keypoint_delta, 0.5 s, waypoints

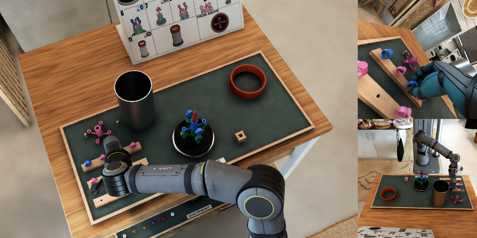R -177 925 398, 9 96 26, -39 -21 90, 17, tips 13 24 104, 20 54 105, 6 54 105. Base. Camera 968, 0 88 47, 100 1 0

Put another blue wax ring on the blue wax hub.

R500504500495497511504502489t500506500i500494500m500493500 B500500500
